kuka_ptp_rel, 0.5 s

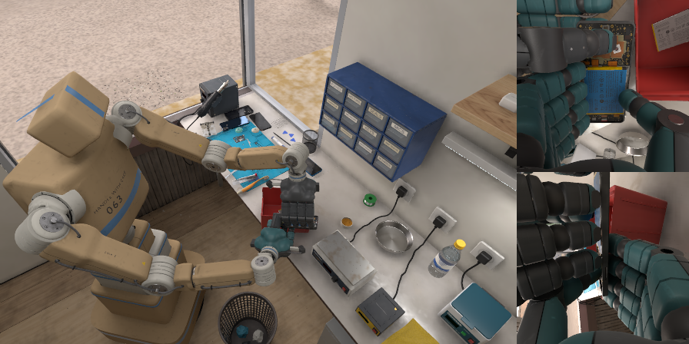R joints 48 1 56 72 -77 95, 661 110 155, 8 93 -36, 14 -37 -92, 0, tips 0 -15 180, 43 10 183, 14 10 183, -14 10 183, -43 10 183. L joints 65 12 57 -153 104 106, 732 129 195, 17 -22 -96, 2 98 -22, 43, tips 0 36 180, 43 -33 183, 14 -33 183, -14 -33 183, -43 -33 183. Torso joints 423. Camera 715 -584 1213, -13 66 -74, 98 19 -1

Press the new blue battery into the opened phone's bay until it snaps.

L: PTP_REL {A1 2.70, A2 -1.31, A3 -3.74, A4 0.39, A5 -1.00, A6 16.24}
L: GRIP(42.5)
L: SET_index({index_x 0.0, index_y 3.3, index_z 0.6})
